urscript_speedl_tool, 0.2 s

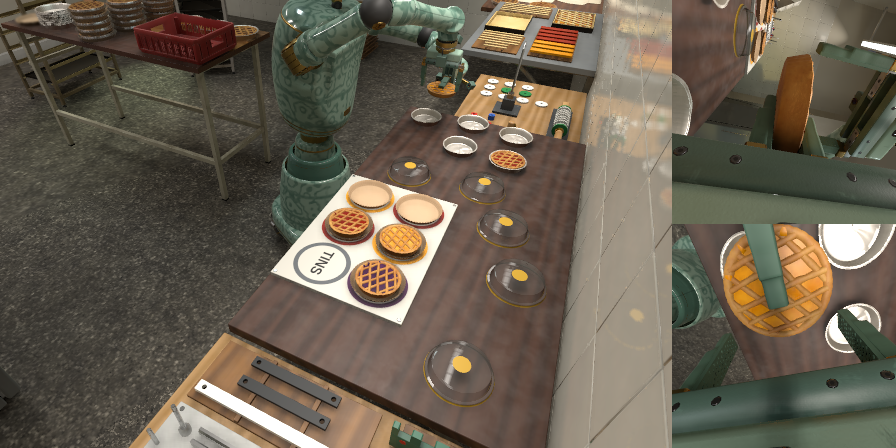R 364 619 1442, 1 100 1, 90 -1 -44, 110. L 381 652 1475, -45 1 -89, 0 -100 -1, 18. Base. Camera 790, 0 66 75, 100 0 0

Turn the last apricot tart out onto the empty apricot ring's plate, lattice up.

speedl(in_tool([0.038, 0.007, 0.072, 0.00, 0.00, 0.00]), a=5) # right
rq_move(0) # right
speedl(in_tool([0.000, 0.000, 0.000, 0.00, 0.00, 0.00]), a=5) # left
rq_move(217) # left
set_base([0.000, 0.000, 0.00])
